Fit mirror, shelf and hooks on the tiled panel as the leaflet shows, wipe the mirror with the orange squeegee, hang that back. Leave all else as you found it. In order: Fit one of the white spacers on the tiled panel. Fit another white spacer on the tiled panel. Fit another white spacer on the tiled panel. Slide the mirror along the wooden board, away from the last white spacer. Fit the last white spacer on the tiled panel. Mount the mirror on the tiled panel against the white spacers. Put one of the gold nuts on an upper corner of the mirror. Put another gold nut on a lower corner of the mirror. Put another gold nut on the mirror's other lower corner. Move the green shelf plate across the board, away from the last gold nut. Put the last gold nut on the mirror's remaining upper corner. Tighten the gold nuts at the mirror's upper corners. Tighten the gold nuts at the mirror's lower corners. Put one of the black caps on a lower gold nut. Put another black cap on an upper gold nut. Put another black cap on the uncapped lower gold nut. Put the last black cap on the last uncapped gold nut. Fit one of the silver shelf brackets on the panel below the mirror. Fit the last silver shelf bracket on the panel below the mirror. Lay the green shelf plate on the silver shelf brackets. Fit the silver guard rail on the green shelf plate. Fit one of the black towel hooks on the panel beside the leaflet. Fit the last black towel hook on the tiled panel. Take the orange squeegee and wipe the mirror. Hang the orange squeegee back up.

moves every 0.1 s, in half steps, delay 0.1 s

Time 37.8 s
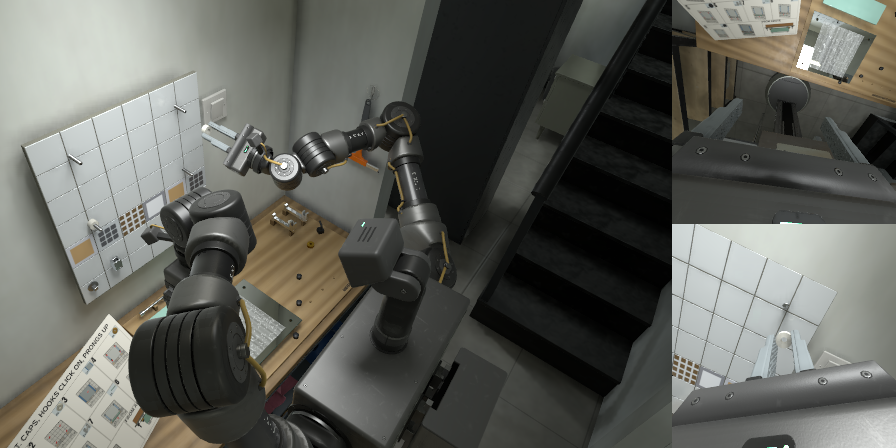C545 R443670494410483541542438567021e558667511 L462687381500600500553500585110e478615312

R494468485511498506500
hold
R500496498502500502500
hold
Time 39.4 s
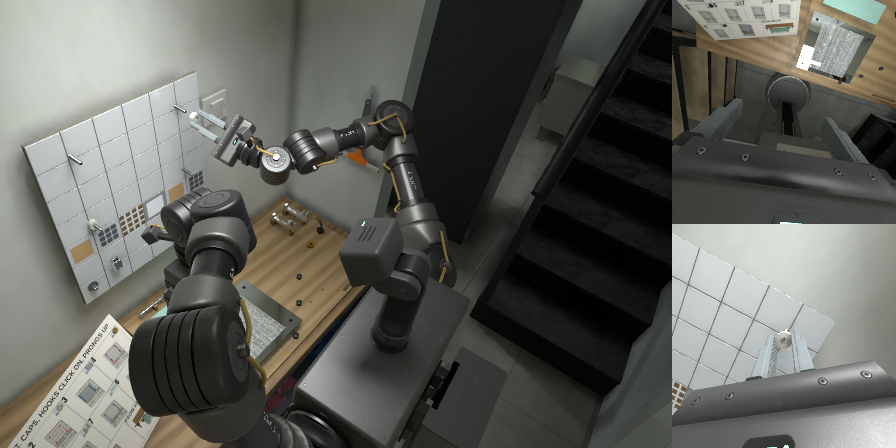C545 R436663493411476539544436562021e553666509 L462687381500600500553500585110e478615312

R484498510
R491498509
R493500507
R494502503
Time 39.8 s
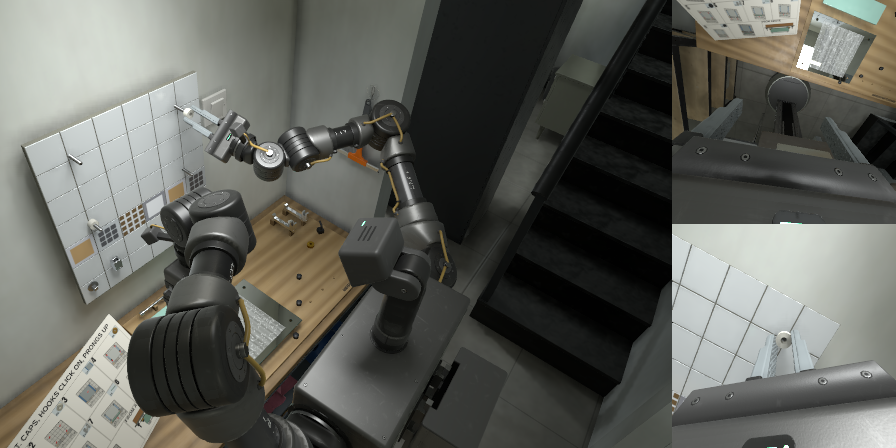C545 R433662495411476539544435562021e551665508 L462687381500600500553500585110e478614312

R492500503
R491500505
R493500505
R495500503
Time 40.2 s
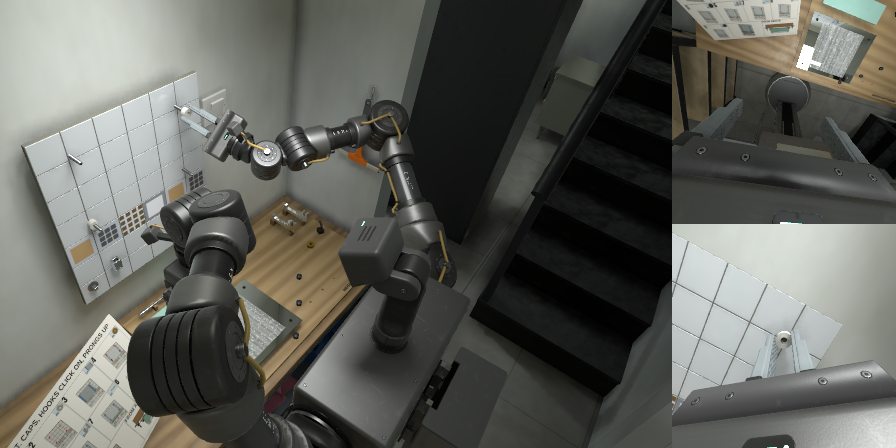C545 R431662496411476539544435562021e550666508 L462687381500600500553500585110e478614312

hold
hold
hold
R482500512
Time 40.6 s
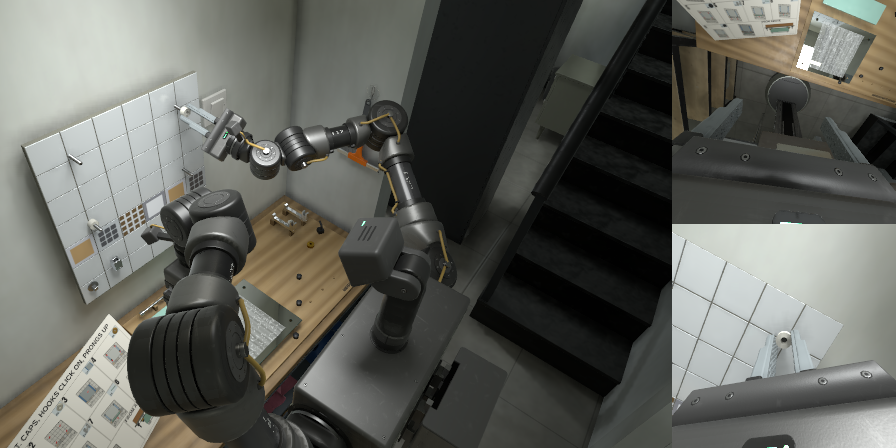C545 R431662497411476539544435562021e550666508 L462687381500600500553500585110e478614312

R466500526
R464500525
R478500515
R491500507
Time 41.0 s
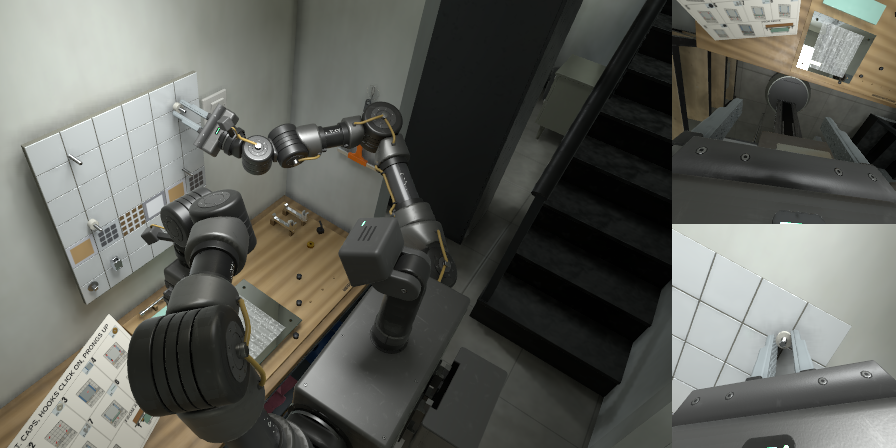C545 R425663501411476539544435562021e547667507 L462687381500600500553500585110e478614312

R498498502498500500515
R498498502498500500513
hold
hold
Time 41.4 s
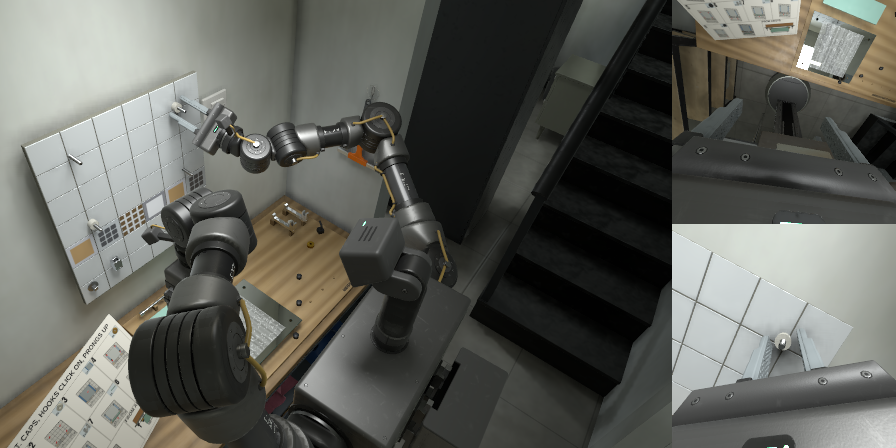C545 R425662501411477539544436563036e546667507 L462687381500600500553500585110e478614312

hold
hold
hold
hold
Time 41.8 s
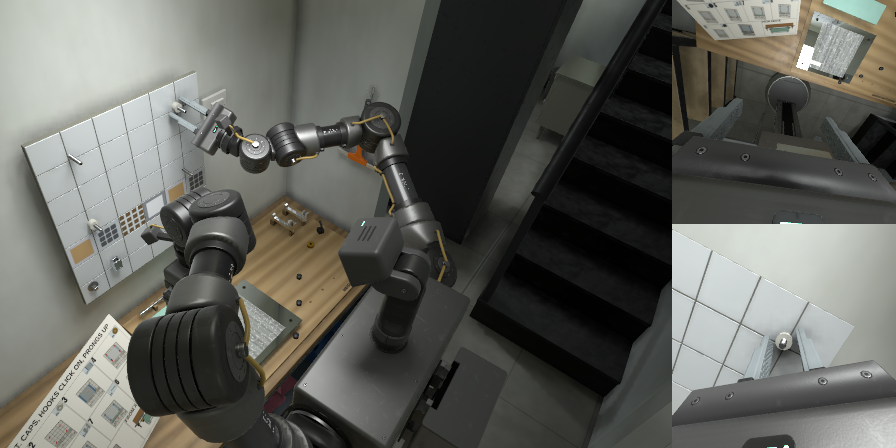C545 R425662501411477539544436563034e546667507 L462687381500600500553500585110e478614312

hold
hold
hold
hold
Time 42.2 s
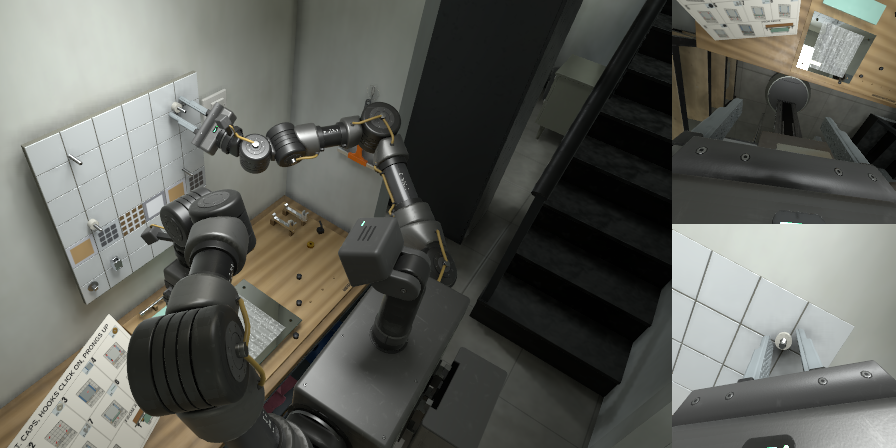C545 R424662501411477539544436563034e546667507 L462687381500600500553500585110e478614312

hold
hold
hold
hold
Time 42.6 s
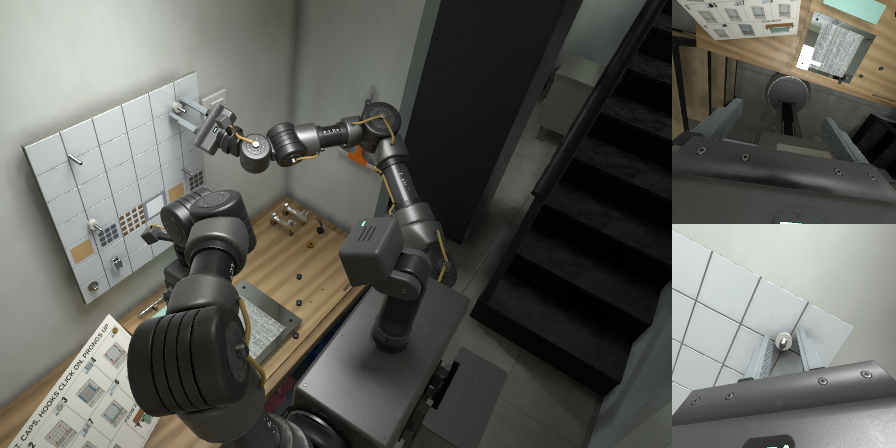C545 R425662501411477539544436563034e546667507 L462687381500600500553500585110e478614312

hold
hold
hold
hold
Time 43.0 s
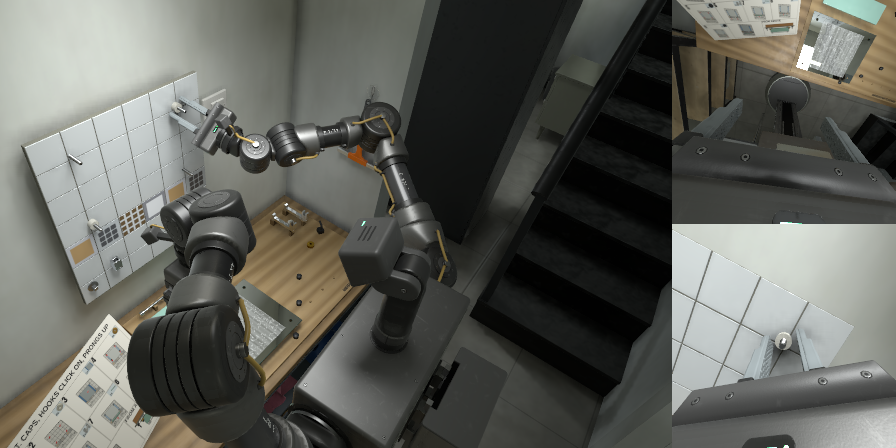C545 R425662501411477539544436563034e546667507 L462687381500600500553500585110e478614312

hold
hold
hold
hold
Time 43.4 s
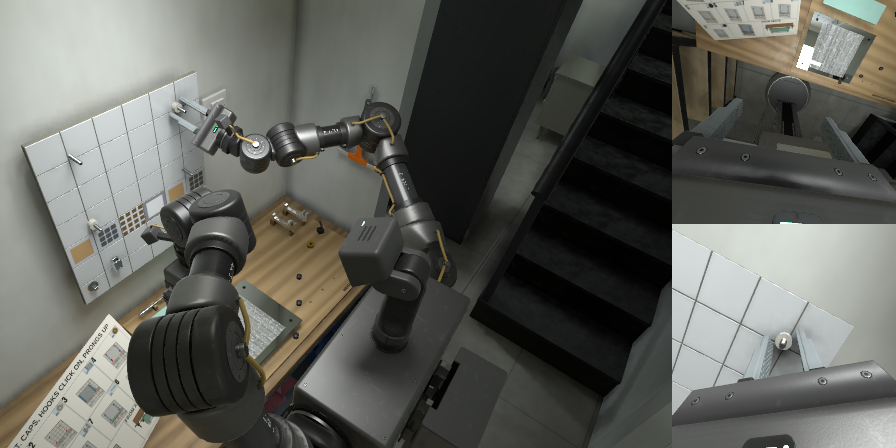C545 R425662501411477539544436563034e546667507 L462687381500600500553500585110e478614312

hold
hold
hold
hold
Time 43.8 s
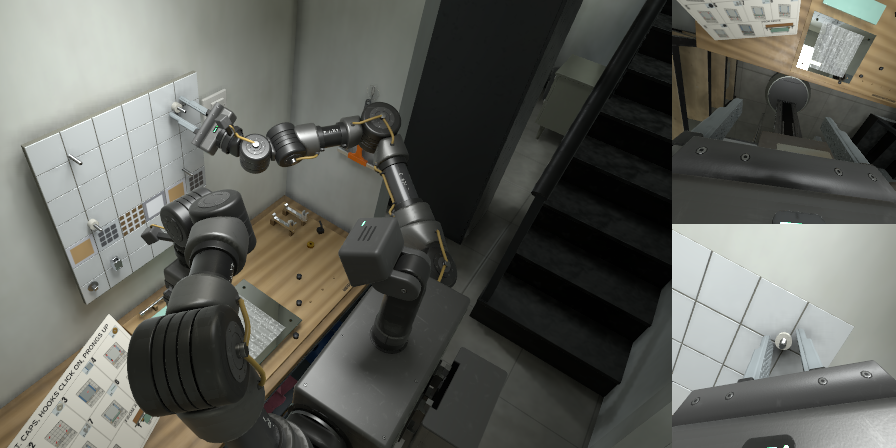C545 R425662501411477539544436563034e546667507 L462687381500600500553500585110e478614312

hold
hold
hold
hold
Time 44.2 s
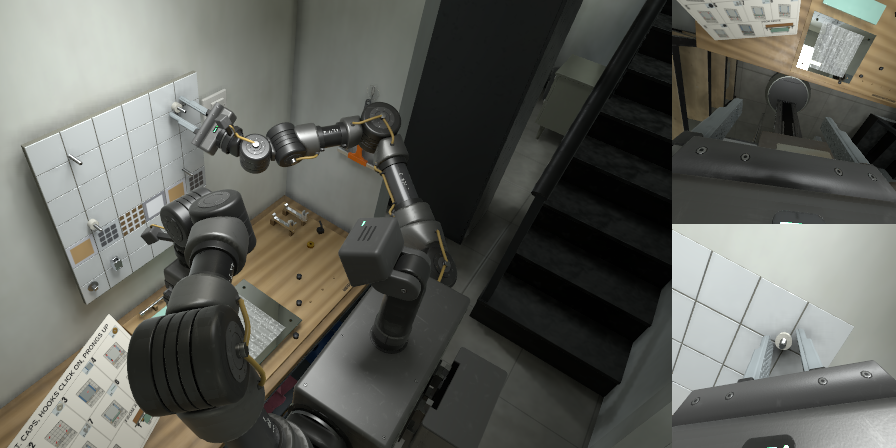C545 R425662501411477539544436563034e546667507 L462687381500600500553500585110e478614312

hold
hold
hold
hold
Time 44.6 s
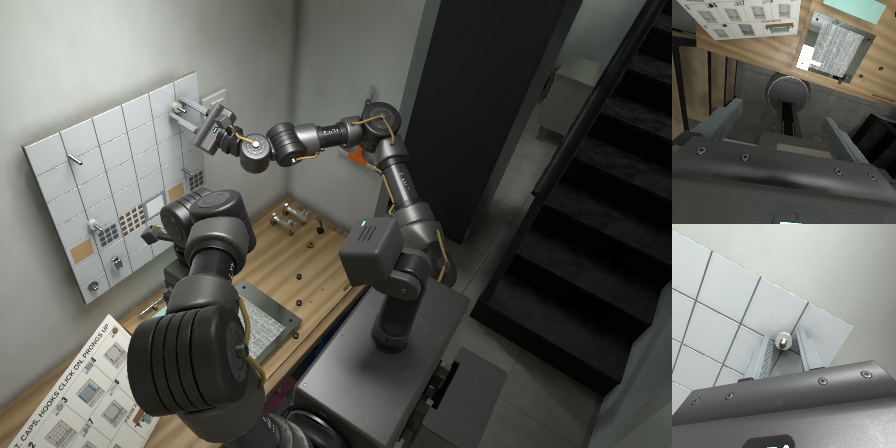C545 R425662501411477539544436563034e546667507 L462687381500600500553500585110e478614312

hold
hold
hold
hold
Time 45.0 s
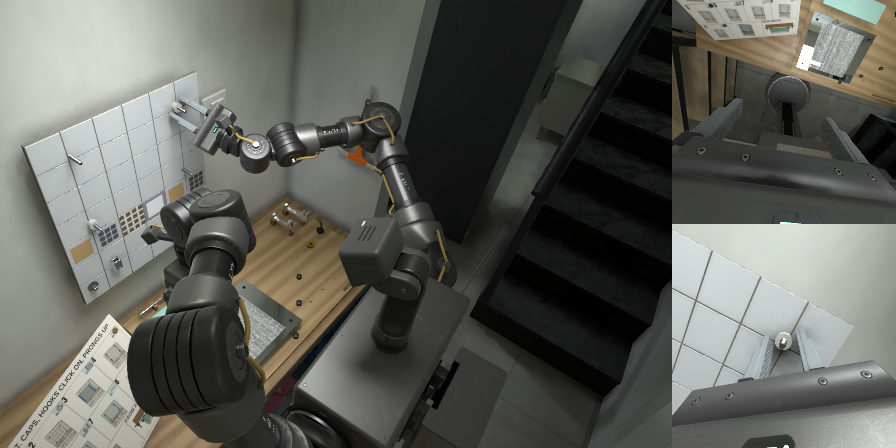C545 R425662501411477539544436563034e546667507 L462687381500600500553500585110e478614312

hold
R525500483
R549500466e530488504
R565498456
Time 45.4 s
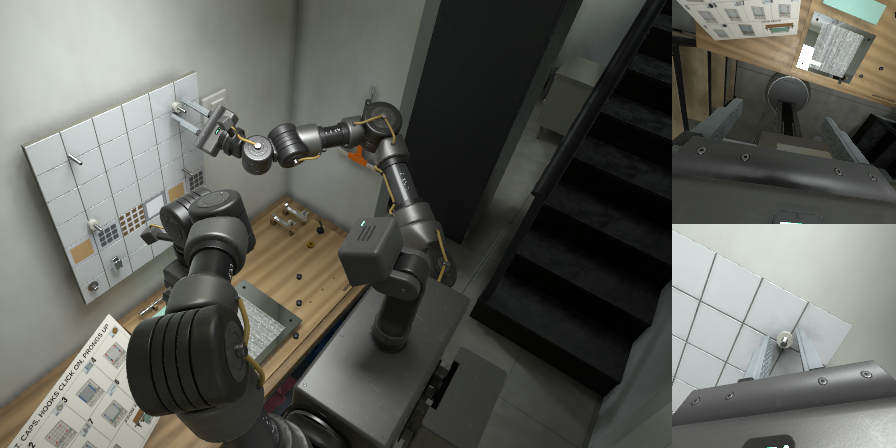C545 R427663499411477539544436563034e547667507 L462687381500600500553500585110e478614312

R563498456
R549498466
R532498476
R514500490
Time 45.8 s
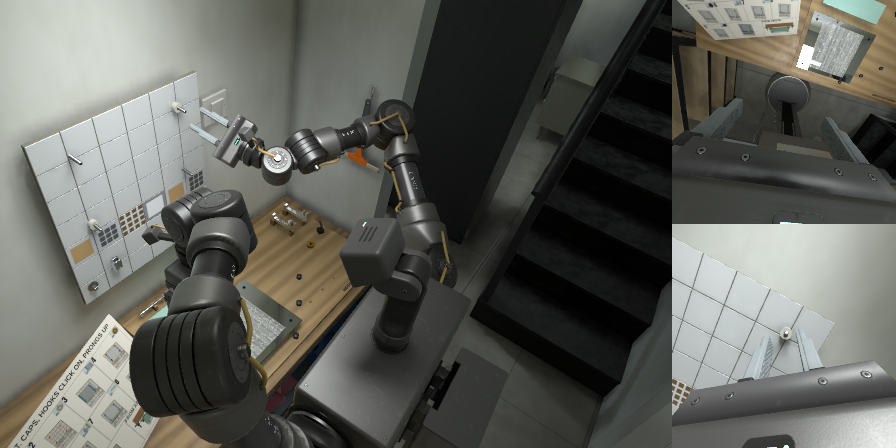C545 R439662491411476539544436563034e554665509 L462687381500600500553500585110e478615312

R505502497
hold
hold
hold
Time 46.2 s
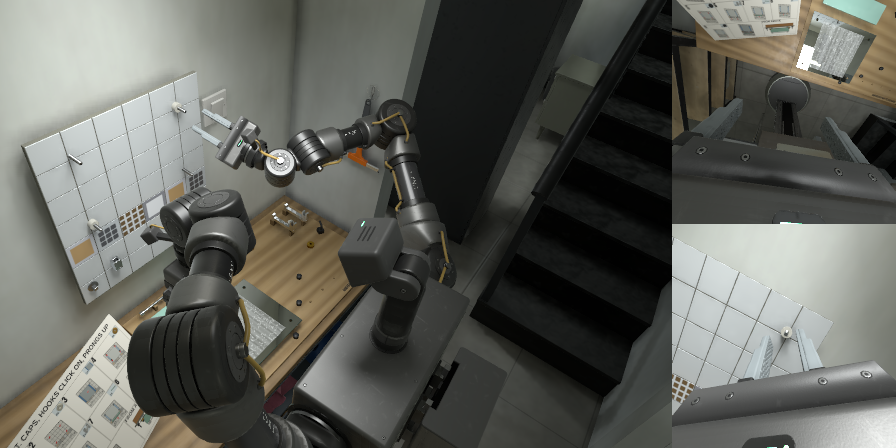C545 R440663490411477539544436563034e555665509 L462687381500600500553500585110e478615312

hold
hold
B500500507
B500500522
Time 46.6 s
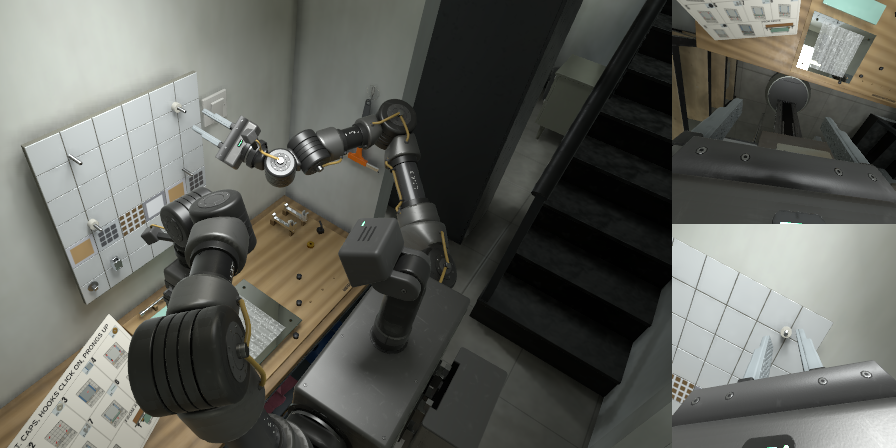C545 R440663490411477539544436563034e555665509 L462687381500600500553500585110e478615312

R498498498 B500500540
R495498493 L497500494 B500500552
B500500554
R497500494 B500500547
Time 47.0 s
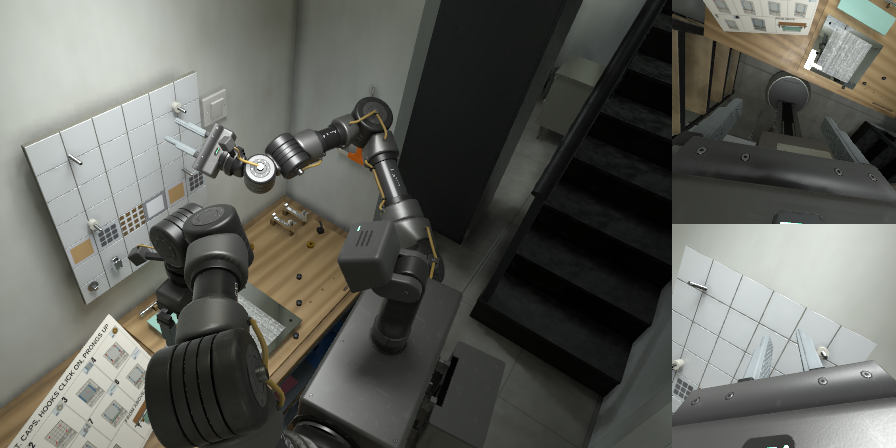C545 R425662475407477527536436568034e539665508 L460687369500600500542500591110e483615304

R502500500 B500500532
hold
R507500511 L505498509
hold
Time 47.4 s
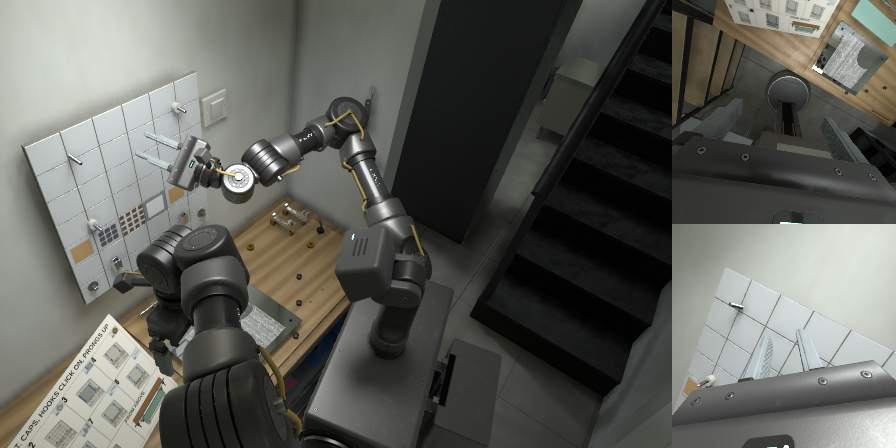C545 R416662463405477520530436570034e524665505 L460687361500600500535500594110e489615297

hold
hold
hold
hold
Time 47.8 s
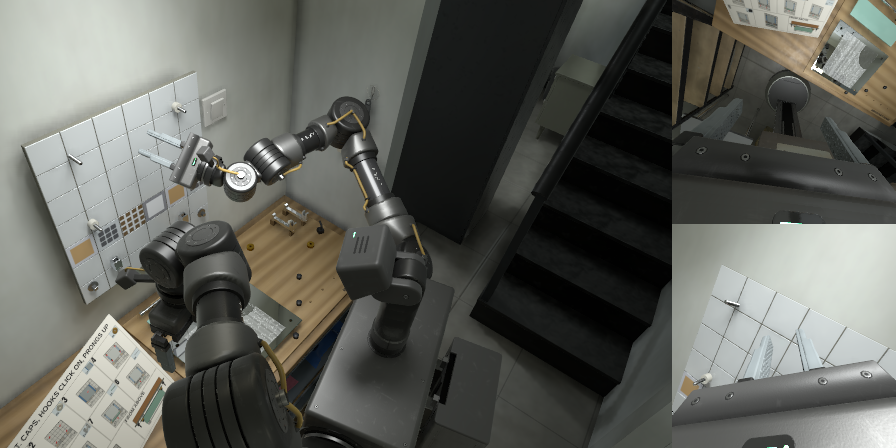C545 R416662464405477520531436570034e525665505 L460687362500600500535500594110e489615297

hold
hold
hold
hold
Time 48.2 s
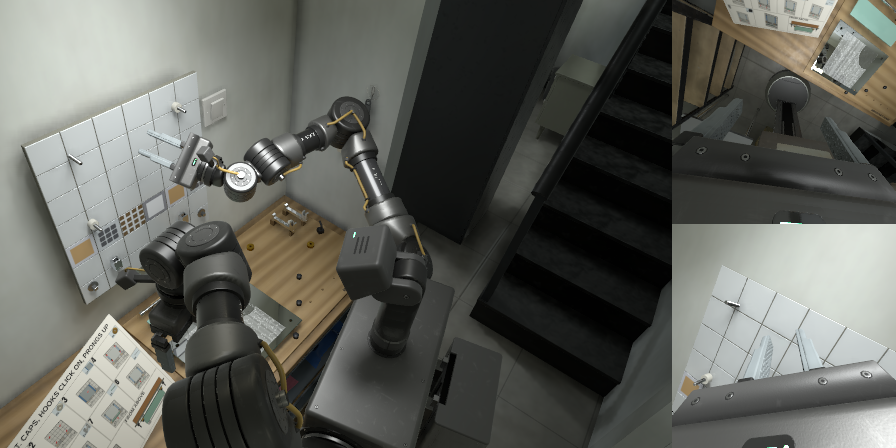C545 R416662464405477520531436570034e525665505 L460687362500600500535500594110e489615297

hold
hold
hold
hold
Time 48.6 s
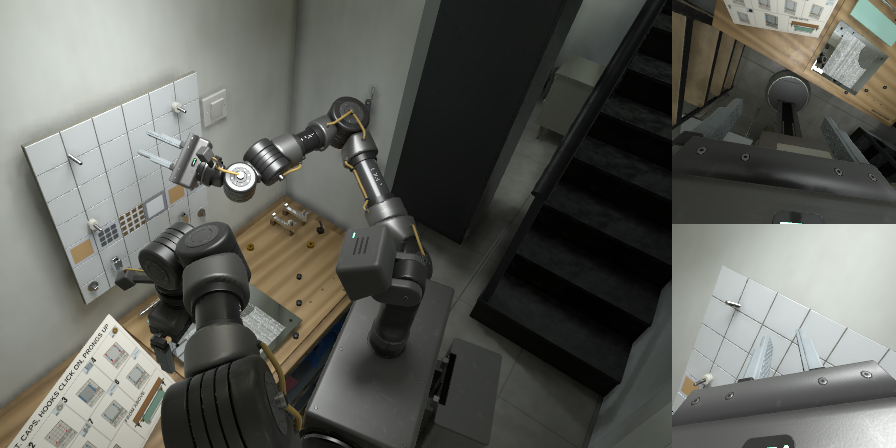C545 R416662464405477520531436570034e525665505 L460687362500600500535500594110e489615297

hold
hold
R500506498e500506500 L500506498e500506500
R500520498e500522500 L500522500e500522500
